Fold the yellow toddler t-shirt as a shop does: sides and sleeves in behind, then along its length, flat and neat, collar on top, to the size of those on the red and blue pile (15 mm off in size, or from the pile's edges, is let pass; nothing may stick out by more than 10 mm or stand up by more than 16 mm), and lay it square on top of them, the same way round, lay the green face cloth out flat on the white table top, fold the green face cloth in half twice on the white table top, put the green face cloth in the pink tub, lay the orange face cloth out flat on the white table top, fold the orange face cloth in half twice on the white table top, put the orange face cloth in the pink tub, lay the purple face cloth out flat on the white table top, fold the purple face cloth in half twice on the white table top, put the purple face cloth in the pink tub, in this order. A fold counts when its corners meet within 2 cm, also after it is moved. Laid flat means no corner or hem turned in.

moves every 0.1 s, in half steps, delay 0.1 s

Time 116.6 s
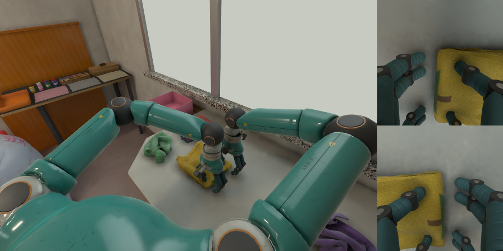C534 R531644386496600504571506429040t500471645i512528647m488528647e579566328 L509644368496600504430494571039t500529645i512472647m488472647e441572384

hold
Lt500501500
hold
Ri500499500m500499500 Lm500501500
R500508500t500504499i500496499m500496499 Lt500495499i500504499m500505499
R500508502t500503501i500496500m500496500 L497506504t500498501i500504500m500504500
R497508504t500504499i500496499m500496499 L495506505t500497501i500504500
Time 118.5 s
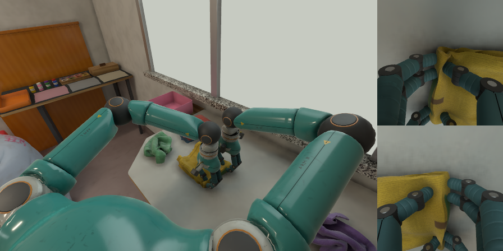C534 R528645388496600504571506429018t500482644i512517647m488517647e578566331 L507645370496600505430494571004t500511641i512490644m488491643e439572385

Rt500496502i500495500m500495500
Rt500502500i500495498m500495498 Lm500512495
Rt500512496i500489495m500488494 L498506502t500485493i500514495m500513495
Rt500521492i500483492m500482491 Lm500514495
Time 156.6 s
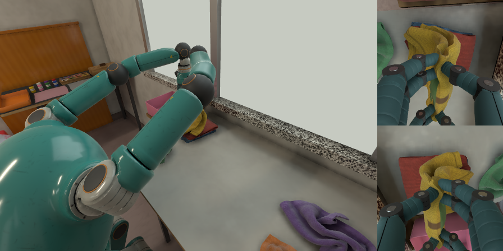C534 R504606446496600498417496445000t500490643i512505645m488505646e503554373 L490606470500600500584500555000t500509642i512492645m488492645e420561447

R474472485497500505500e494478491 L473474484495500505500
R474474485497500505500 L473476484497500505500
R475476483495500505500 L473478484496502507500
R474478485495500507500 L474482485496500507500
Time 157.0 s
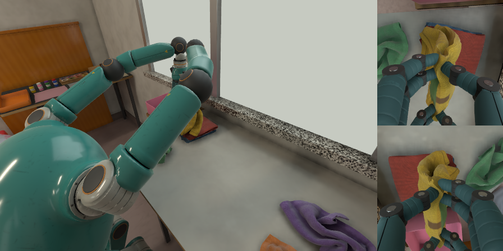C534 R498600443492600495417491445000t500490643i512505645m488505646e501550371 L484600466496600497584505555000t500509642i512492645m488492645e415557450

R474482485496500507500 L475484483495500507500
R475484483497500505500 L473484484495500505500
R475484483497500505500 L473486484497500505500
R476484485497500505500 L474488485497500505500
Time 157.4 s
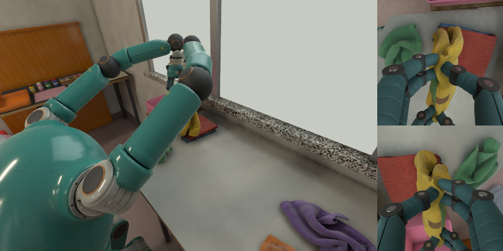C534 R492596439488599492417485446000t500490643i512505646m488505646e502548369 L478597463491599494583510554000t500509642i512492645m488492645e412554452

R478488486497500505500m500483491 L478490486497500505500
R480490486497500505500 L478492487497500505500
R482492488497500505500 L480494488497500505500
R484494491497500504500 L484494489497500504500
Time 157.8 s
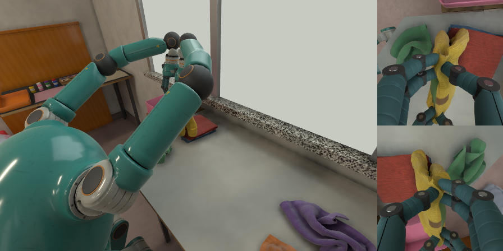C534 R487593436484598490418481446000t500490643i512505646m488505646e502546368 L473594460487599492583515554000t500509642i512492645m488492645e408552454

R489498494498500502500
R496498497 Li500515493
L500502500
hold
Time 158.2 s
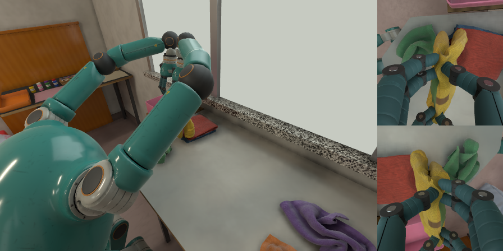C534 R485592434483598488418479446000t500490643i512505646m488505646e502546367 L471594458486599491583517554000t500509642i512492645m488492645e407551455

hold
hold
hold
hold
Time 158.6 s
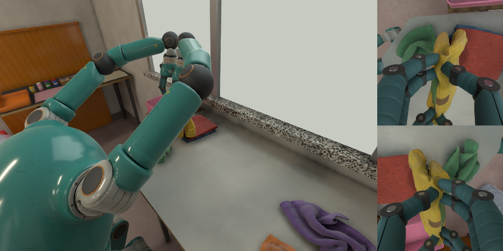C534 R485592434483598488418479446000t500490643i512505646m488505646e502546367 L470594458486599491583517554000t500509642i512492645m488492645e406551455

R498500500 L498500500
R494500501500498500500 L494498501500498500500 B501501497
R489500502 L487498502 B503502493
R485500503500496500500 L482500500500496500500 B505502490
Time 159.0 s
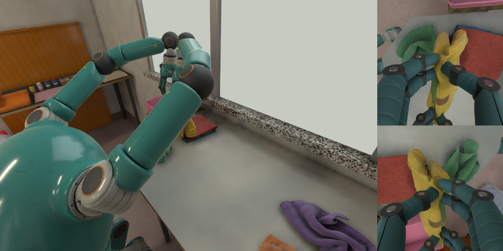C534 R485592434483598488418479446000t500490643i512505646m488505646e502546367 L470594458486599491582517554000t500509642i512492645m488492645e406551455

R481500504500494500500 L477502502500494500500 B507503488
R479500504500494500500 L473500501500494500500 B508504486
R477500504500494500500 L471500500500494500500 B508504484
R477500504500494500500 L471500500498494500500 B508504484
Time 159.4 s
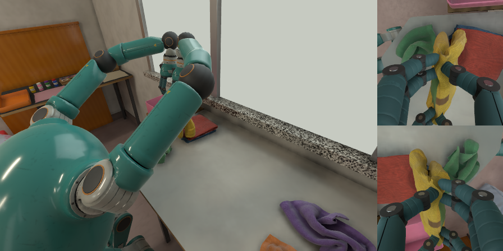C534 R485592434483598488419479446000t500490643i512505646m488505646e502545367 L470594458486599491582516554000t500509642i512492645m488492645e406550461

R479500502500496500500 L473498501498496502500e471490511 B507504485
R481500504500496500500 L477500502500496502500 B506503487
R483498503500496500500 L482500500500496500500 B505503490
R488498500 L486498499500496500500 B504502493
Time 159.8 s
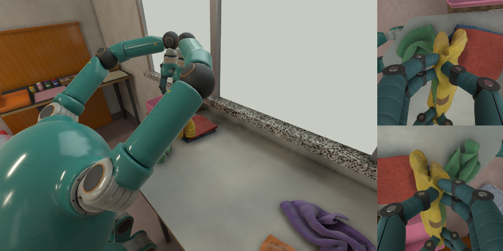C534 R485592434483598488418479447000t500490643i512505646m488505646e503545367 L471594458486599491583517553000t500509642i512492645m488492645e406549466

R494500501500498502500 B502501496
L498500500
R500500498500500500500
hold
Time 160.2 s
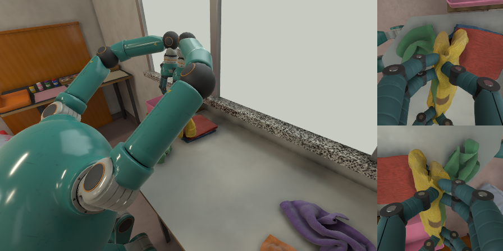C534 R486592434482598488418479446000t500490643i512505646m488505646e503545367 L471594458486599491583517554000t500509642i512492645m488492645e406548468

hold
hold
hold
hold
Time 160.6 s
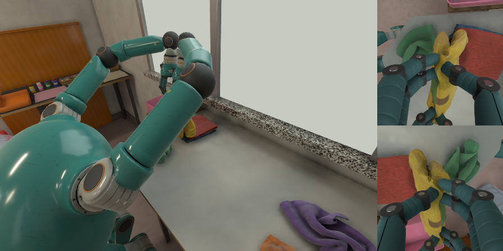C534 R485592434483598488418479446000t500490643i512505646m488505646e503545367 L471594458486599491583517554000t500509642i512492645m488492645e406548468

hold
hold
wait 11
R493500496 L498498502497500504500
R487502493 L494496501495498507500
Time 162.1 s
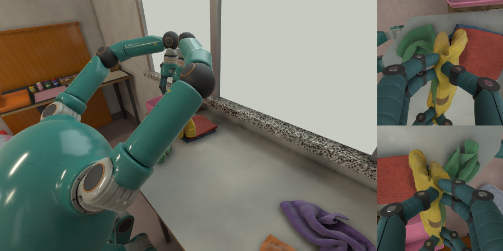C534 R485592434483598488418479446000t500490643i512505646m488505646e503545367 L471594458486599491583517554000t500509642i512492645m488492645e406548468

R485502493500500502500 L491498496496498507500
R487504493 L489502494
R487506491500500502500 L487506491500500502500
R487506491497500504500 L487506491498500502500
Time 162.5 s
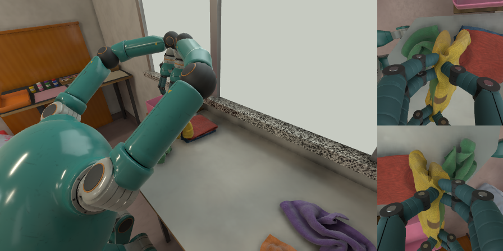C534 R482593433482598488418478446000t500490643i512505646m488505646e504545366 L469593457482598488581522554000t500509642i512492645m488492645e407549468

R489508494 L487508493497500504500
R489510494 L489508496
R491510494499500504500 L491510496498500502500
R493510495 L493510495498500502500
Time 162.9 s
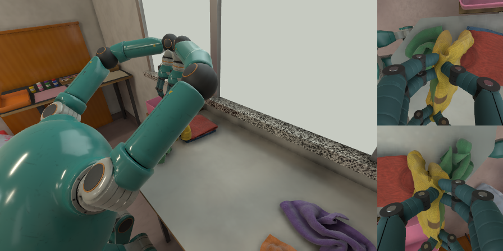C534 R480595431480597487419476447000t500490643i512505646m488505646e504545365 L466595456480597487581524554000t500509642i512492645m488492645e405549470

R496512499497500504500 L496514497497500504500
R500514500 L500516500
R500520500498500502500 L500520500497500504500
R500522500497500504500 L500522500
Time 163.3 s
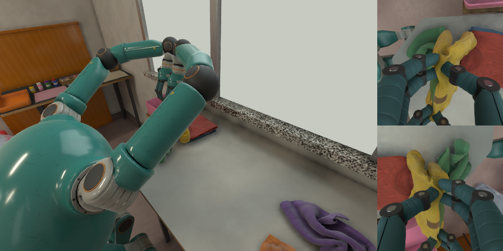C534 R479597430478596485419474447000t500490643i512505646m488505646e505546365 L465598455478596485580526553000t500509642i512492645m488492645e405550471

R500520500 L500520500499500504500
R502516500500500502500 L502516500
R506510501 L504512501
R509506506 L507506505
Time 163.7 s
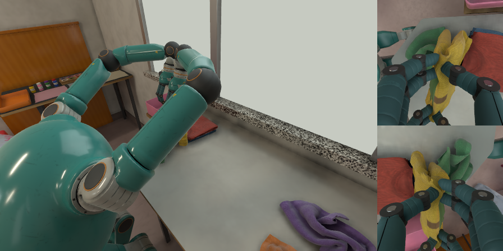C534 R479602430476596484420471447000t500490643i512505646m488505646e507549366 L465602455476596484580529553000t500509642i512492645m488492645e406553471

R513504509500500498500 L513502509500500498500
R518502510 L518502512
R522502513502500498500 L524502513501500496500
R524502515502500498500 L526502515
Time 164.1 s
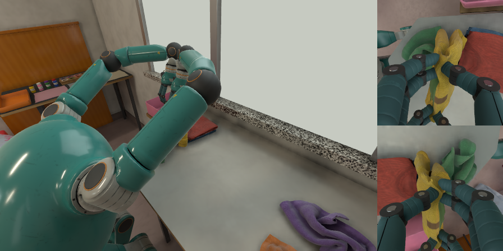C534 R482603432477596484420472447000t500490643i512505646m488505646e506550367 L468603457477596484580528553000t500509642i512492645m488492645e408554470

R524502515503500496500 L524502513502500498500
R522504513 L522504513503500496500
R520504512503500496500 L520504512503500495500
R520504512503500495500 L520504512503500495500
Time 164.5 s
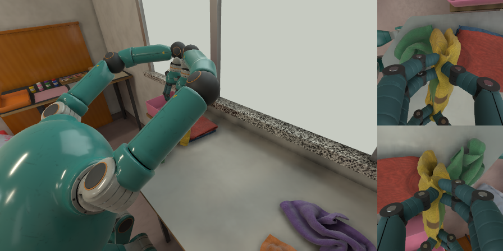C534 R487603435478597486420474447000t500490643i512505646m488505646e506551369 L473604460479597486581526553000t500509642i512492645m488492645e412555469

R520506512504500493500 L520504512503500495500
R520508512503502495500 L520506512505500495500
R518508512503500495500 L518506510505500495500
R518506510505500495500 L518508510503500495500
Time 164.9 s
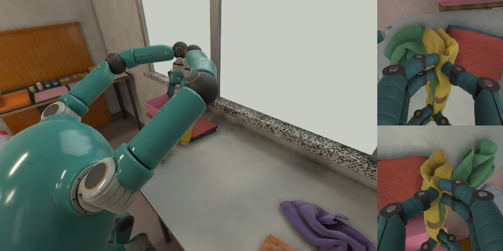C534 R491604438482598488418479446000t500490643i512505646m488505646e505552370 L478605462482598488581521554000t500509642i512492645m488492645e414556467

R516508509505500495500 L516508509503500495500
R515510509503500495500 L515508509503500495500
R515510509503500495500 L515508509503500495500
R515510509503500495500 L515510509503500495500
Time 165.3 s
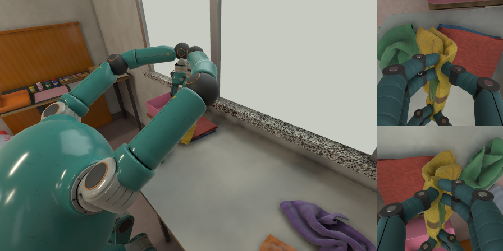C534 R495606440486599491418483445000t500490643i512505646m488505646e506553370 L481607465486599491582516555000t500509642i512492645m488492645e416557467

R515510509503502495500 L515512509503500495500t500483491
R513512509503502496500 L513512509503500495500
R513514507503500496500 L513512507503500496500
R513514507503500495500 L513514507503500496500
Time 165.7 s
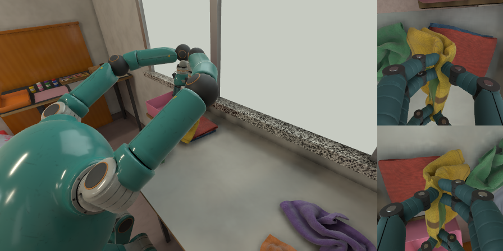C534 R498609442490599493417488446000t500490643i512505646m488505646e506554371 L485609467490599493583512555000t500509642i512492645m488492645e416558467

R511514506503500495500 L513514507503500495500
R511514506503500496500 L511514506
R511516506503500496500 L509514506503500496500
R511516506503500496500 L511514506503500496500
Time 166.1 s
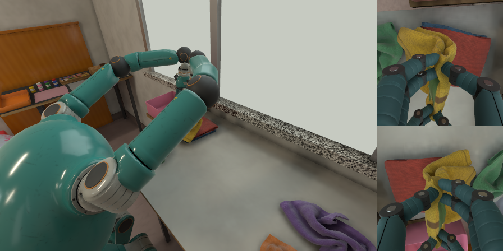C534 R501612444493600495417492445000t500490643i512505646m488505646e506555371 L487612468493600495583509555000t500509642i512492645m488492645e417559467

R509514506503500496500 L509514506503500496500
R507514505503500496500 L509516506503500496500
R507514505503500496500e500500502 L509514504503500495500
R507516505503500496500e500500502 L507514504
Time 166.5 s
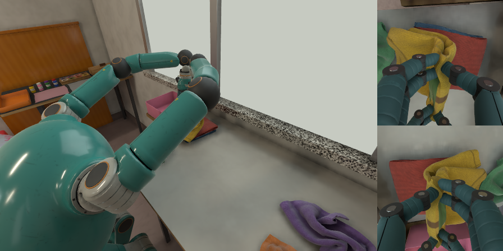C534 R503615445496600497417495445000t500490643i512505646m488505646e507556371 L489615470495600497583505555000t500509643i512492645m488492645e418561467

R505514505503500496500 L505514505501500496500
R505514503 L505514503501500496500
R505512503501500496500 L505512503
R505512503503500496500 L505512503502500498500
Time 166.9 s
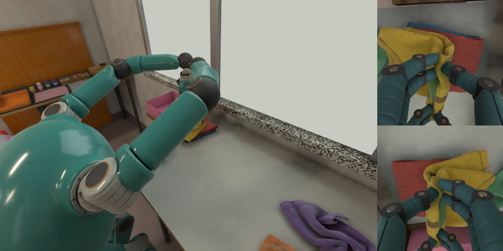C534 R504618446498600499417497445000t500490643i512505646m488505646e507557372 L491618471498600499583502555000t500509643i512492645m488492645e418562468

R505512503 L505512503503500496500
R506512501500502498500 L504510501e498496500
Rt500518490 L502506502
hold
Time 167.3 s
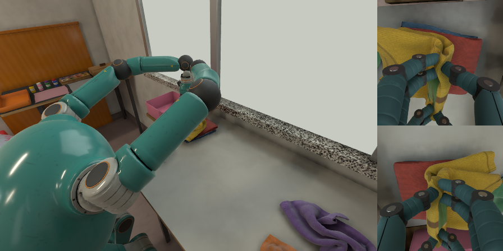C534 R506621447500600500417500445000t500490643i512505646m488505646e507558372 L492621471500600500583500555000t500509643i512492645m488492645e418563468

hold
hold
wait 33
R502502502 L504502501
R505504503502500498500 L505504503
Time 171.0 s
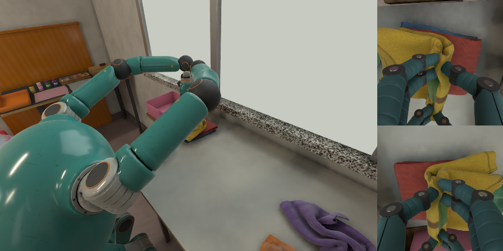C534 R506621447500600500416500445000t500490643i512505646m488505646e507558372 L492621471500600500583500555000t500509643i512492645m488492645e418562468

R507508504 L507506504502500498500
R507508504 L507506505
R507508505500500498500 L507508505500500498500
R509508506 L509508506501500496500
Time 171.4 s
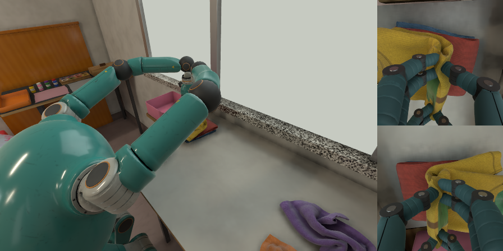C534 R507623448501600501416501445000t500490643i512505646m488505646e507559372 L494623472501600501583499555000t500509643i512492645m488492645e419563467

R509508506502500498500 L509508506
R509508506503500496500 L509508506502500498500
R511510506 L511510506503500496500
R511512508501500496500 L511510506
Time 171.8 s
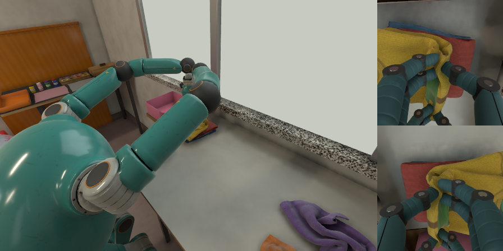C534 R509624449503600502417504445000t500490643i512505646m488505646e507559373 L496624474503600502583497555000t500509643i512492645m488492645e420564467

R511512508503500496500 L511510508502500498500
R511510506 L511510508503500496500
R513510507502500498500 L511510506
R511510508503500496500 L511510506501500496500
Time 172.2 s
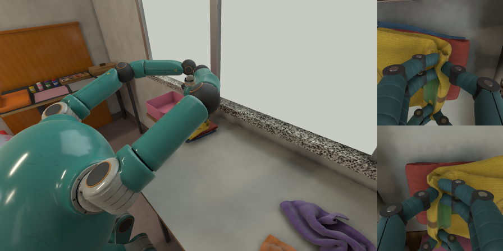C534 R512627451505600503417506445000t500490643i512505646m488505646e507561374 L498627475505600503583494555000t500509643i512492645m488492645e421566467

R509510508503500496500 L511510506503500496500
R509510506503500496500 L511510508503500496500
R511510506503500496500 L511510506503500496500
R511510506503500496500 L511508506503500496500
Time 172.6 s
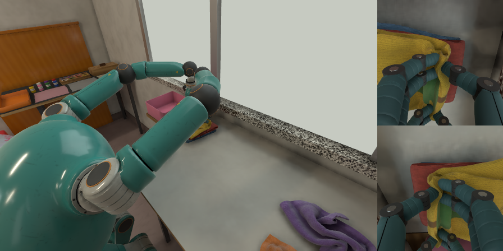C534 R514629452507600505417509445000t500490643i512505646m488505646e507562374 L500629477507600505583491555000t500509643i512492645m488492645e422568466

R509510506501500496500 L509508506503500496500
R507510505501500496500 L507510505503500496500
R507508505503502496500 L507510505501500496500
R507508504503502496500 L507508505501500496500
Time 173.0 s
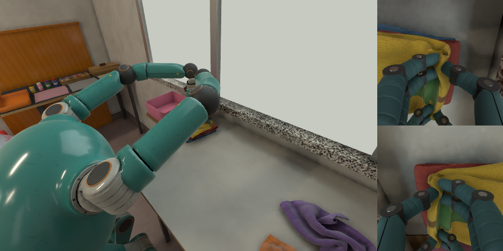C534 R516631454510599506417512445000t500490643i512505646m488505646e507564375 L502631478510599507583488555000t500509643i512492645m488492645e423569466

R507506504 L507506504
R505506503500500498500 L505504503502500498500
R504504503 L504502503
hold
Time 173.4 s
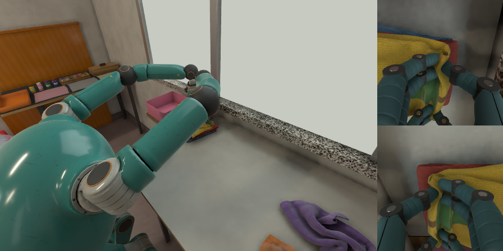C534 R517632454511599507417514446000t500490643i512505646m488505646e507564376 L504632479511599508583486555000t500509643i512492645m488492645e423570466

hold
hold
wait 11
R500500500502500498500t500517491i500485492m500484492 L500500500500500498500t500484492i500514494m500515493
R500500500503500496500t500511496i500493496m500492496 L500500500503500496500t500485493i500513495m500513494
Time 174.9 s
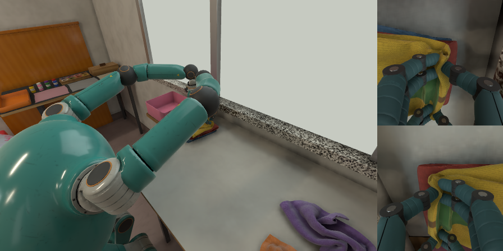C534 R517632454512599507417514446000t500490643i512505646m488505646e507565376 L504632479512599508583486555000t500509643i512492645m488492645e423570466

R500500500503500495500t500501501i500503500m500503500 L500500500503500495500t500490495i500508496m500509496
R500500500503500495500t500495502i500509501m500509501 L500500500503500495500t500499500i500499500m500499500
R500500500503500495500t500492502i500511501m500511501 L500500500503500495500t500507502i500493501m500493501
R500500500503500495500t500494501 L498498500503500496500t500508502i500492501m500492501
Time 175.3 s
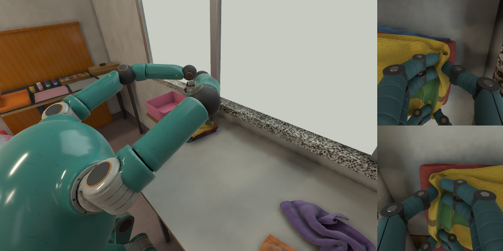C534 R517632454515598510418518446003t500489645i512509646m488508646e508563374 L504632479515598510582482554001t500510643i512492645m488492646e421569467

R498500500503500496500t500493500i500508500m500511500 L498498500503500496500t500511502i500490501m500489501
R498498500503500496500t500497500i500504500m500509500 L500498498503500495500t500507501m500494500
R500498500503500496500t500495500i500505500m500511499 L500498500503500495500t500505500i500494500m500494500
R500498500503500495500m500510499 L498498500503500495500t500503500
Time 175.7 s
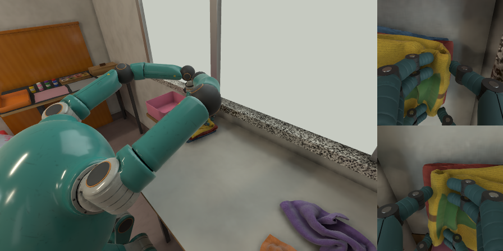C534 R517632454518598512419522446021t500481645i512518646m488519646e508562373 L504631479518598512581478554021t500520646i512482647m488482647e419568469

R498496500505500493500m500507500 L498494500504500493500
R496490499506500491500t500498500i500502500m500505500 L498490500506500491500i500498500m500498500
R496484497506500491500i500502500m500502501 L498484500506500491500t500501500
R498482498506500489500i500502500e494472491 L498480498506500491500t500501500i500498500m500498500
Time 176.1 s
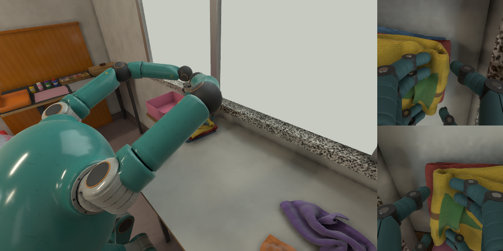C534 R517631454523596515420528447030t500477646i512521646m488527646e508559372 L503630479524596515580472553027t500523646i512479646m488479646e416566471

R498478498506500489500t500499500m500497501 L496476497506500489500t500501500m500499500
R496476499506500491500m500495500 L496476499506500489500
R498486498503500495500 L498486500
Rm500497500
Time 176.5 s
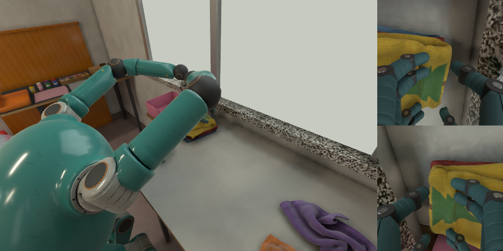C534 R517626454530593520422536449031t500476646i512523646m488526647e507554370 L503625479531593520577463551029t500524646i512477646m488477646e411562472

hold
L500500500
R498496500 L498496500
R496484497500500502500 L493484496
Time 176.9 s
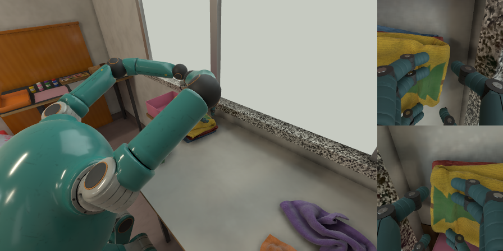C534 R517625454531593521423537449030t500476646i512523646m488523646e507553369 L503625479531593520577463551030t500524646i512477646m488477646e411562472

R493470495 L485468495500500502500
R490462490497500504500 L475458493499500504500
R485460485497500505500 L467454489
R484462480497500505500 L462460488497500504500
